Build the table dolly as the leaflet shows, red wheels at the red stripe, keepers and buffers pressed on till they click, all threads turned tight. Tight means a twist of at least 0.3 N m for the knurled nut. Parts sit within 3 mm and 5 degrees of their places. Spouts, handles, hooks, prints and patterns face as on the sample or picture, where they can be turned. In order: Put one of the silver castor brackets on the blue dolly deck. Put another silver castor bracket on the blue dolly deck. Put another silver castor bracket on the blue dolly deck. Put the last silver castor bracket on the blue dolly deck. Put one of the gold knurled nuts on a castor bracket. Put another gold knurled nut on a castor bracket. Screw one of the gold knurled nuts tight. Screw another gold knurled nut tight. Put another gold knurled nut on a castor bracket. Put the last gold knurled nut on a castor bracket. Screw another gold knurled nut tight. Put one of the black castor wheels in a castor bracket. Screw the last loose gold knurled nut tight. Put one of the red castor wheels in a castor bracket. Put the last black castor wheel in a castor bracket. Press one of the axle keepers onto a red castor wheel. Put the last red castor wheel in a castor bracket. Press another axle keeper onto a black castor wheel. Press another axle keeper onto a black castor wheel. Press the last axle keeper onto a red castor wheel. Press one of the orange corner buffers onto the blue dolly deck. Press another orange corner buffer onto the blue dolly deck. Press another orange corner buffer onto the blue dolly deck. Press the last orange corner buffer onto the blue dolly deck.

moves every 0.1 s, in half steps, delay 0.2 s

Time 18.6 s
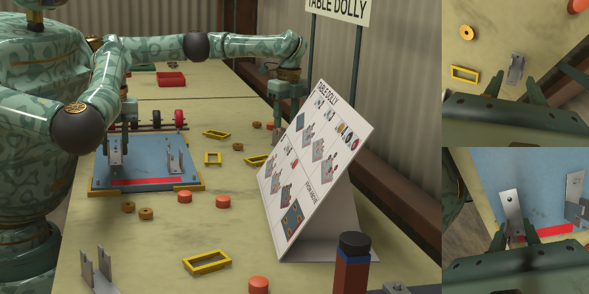C518 R438600546500600500598500519033e436563475 L546599609500600500581500559049e482550642

hold
R496504501 L498526500500502500500
R494510501500498500500 L498550500500502498500
R496514501 L500548500
R498512500 L500530500
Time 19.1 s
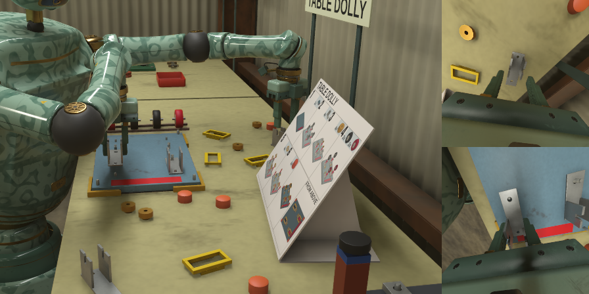C518 R437601546500600500598500519033e436564475 L546603609500600500582500558049e482553643

R498510500 L498522500500500500500
R498510500 L498518500
R500512500 L500512500
R500510500 L500506500
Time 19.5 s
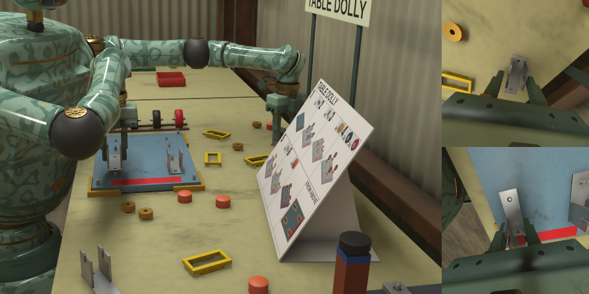C518 R437605547500600500598500520033e436566475 L546611609500600500582500558049e482556643

R498508500 L498502500
R498508500 L498500500
R498506500
hold
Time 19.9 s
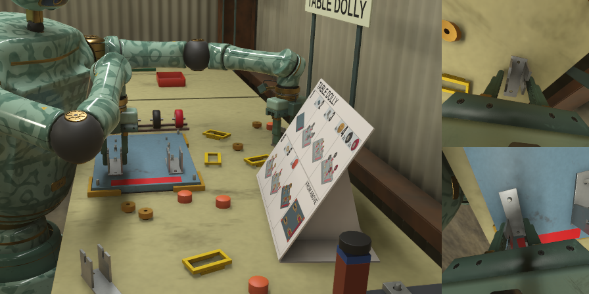C518 R437607547500600500598500519033e435567475 L546612609500600500582500558049e482556643

hold
R498500500500500500515 L498498500500500500460
L498498500500500500460
L500498500500500500460
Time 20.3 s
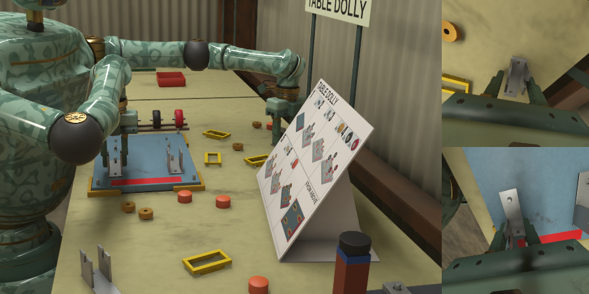C518 R437607547500600500598500519049e435567475 L546612609500600500582500558043e482556643

L500498500500500500490
R500484500 L493488497500500500490
R500458500 L483470492500502500490
R499432492 L465456481500506500500
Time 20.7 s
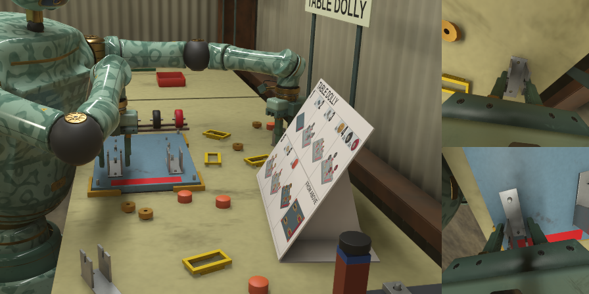C518 R437606546500600500598500519048e436567475 L545612609500600500582500558034e482556643

R499414480e498448486 L442452466500514500500
R503420455500496500500 L425454457500520500500
R507440424500492500500 L418458454500524500500
R510462403500488500500 L416464450500526502500
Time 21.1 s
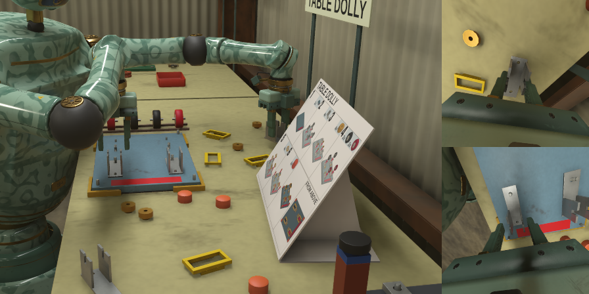C518 R438590541500600501598500521048e434556471 L534602602501600500587499550034e480551649

R510480393500486500500 L414466450500526502500
R512494389498486500500e419488415 L414468450500524502500
R512502389498488500500e416496428 L414468452500524502500
R512506391498488500500 L422472455500522502500
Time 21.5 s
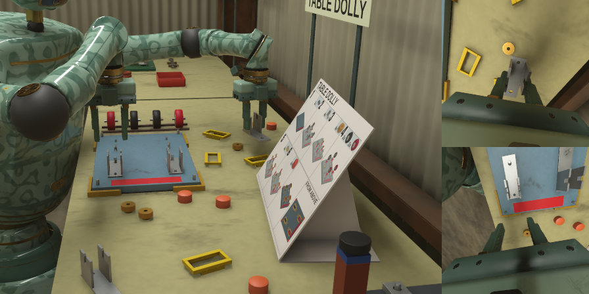C518 R441585519500600501595500530048e419550452 L516595591501600500595499532034e479547652

R510510391498488500500 L431474460500518502500
R510514391498488500500 L445480468500512502500
R512514391498486498500 L460484476
R512514391498486498500 L473490484
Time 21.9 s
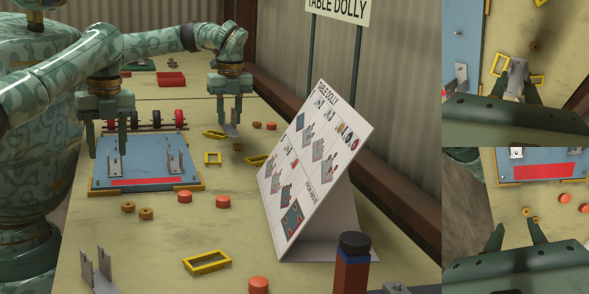C518 R444587494500600501592500539048e400549439 L502590582501600501598499519034e479542650

R512514391498488500500 L487494494
R512514391498488500500
R512516391498488500500
R512518391498488500500
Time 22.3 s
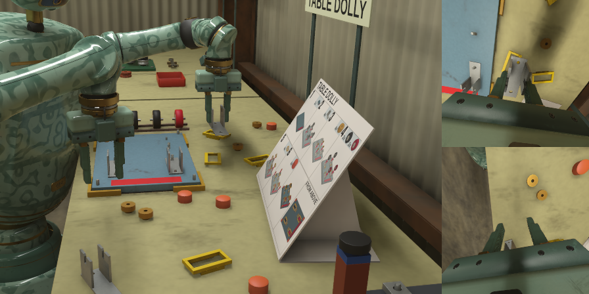C518 R448590471500600500588500548048e386549434 L498589580500600500598500519034e479541649

R512520391498486498500
R509522400498488498500
R507524414498494500500
R506526432498496500500
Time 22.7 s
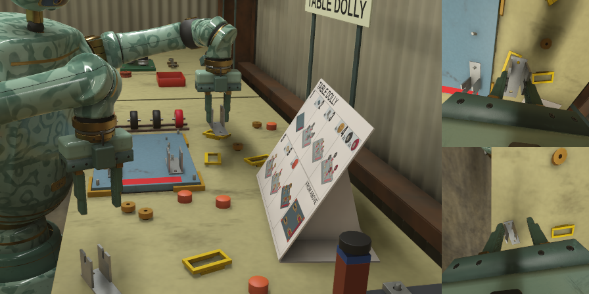C518 R450593450500600500583499555048e379550433 L498589580500600500598500519034e479541649

R505526453
R502520473
R500510490
hold
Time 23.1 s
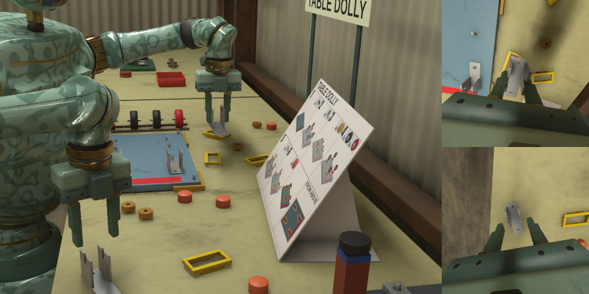C518 R452599436500600500582500558048e379551432 L498589580500600501598500519034e479541649

hold
hold
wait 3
R500526500
R502552500
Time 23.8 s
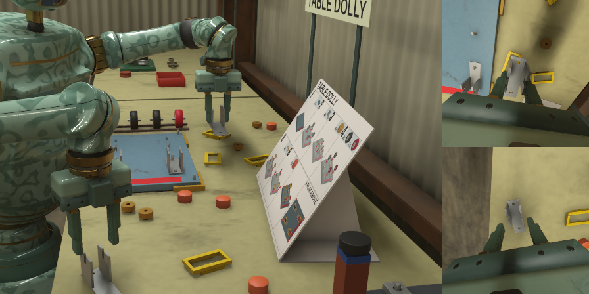C518 R452599436500600500582500558048e379551432 L498589580500600500598500519034e479541649

R500548500500502500500
R498532500
R498522500
R498518500
